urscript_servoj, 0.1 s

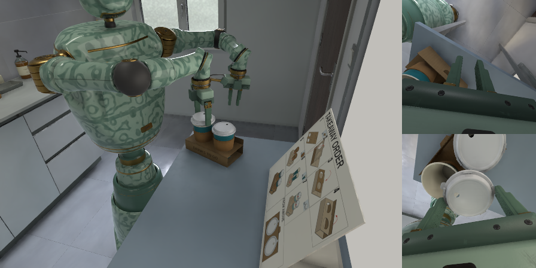R joints 100 -7 -96 90 126 -101 69, 355 111 182, 0 -1 -100, 86 -51 0, 93. L joints 68 77 -69 123 123 -107 25, 352 343 148, -8 -8 -99, 80 59 -11, 25. Torso joints 371. Base. Camera 880 -555 628, -53 66 -53, 80 60 -5
servoj([1.7453, -0.1201, -1.6819, 1.5757, 2.1945, -1.7551, 1.1970]) # right
rq_move(40) # right
servoj([1.1900, 1.3510, -1.2044, 2.1432, 2.1429, -1.8714, 0.4341]) # left
rq_move(198) # left
set_torso([0.371])
set_base([0.000, 0.000, 0.0000])

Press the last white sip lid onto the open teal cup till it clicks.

servoj([1.7573, -0.1978, -1.7019, 1.5152, 2.1943, -1.7270, 1.3733]) # right
rq_move(53) # right
servoj([1.1944, 1.3524, -1.2027, 2.1452, 2.1491, -1.8758, 0.4370]) # left
set_torso([0.370])
set_base([0.000, 0.000, 0.0001])
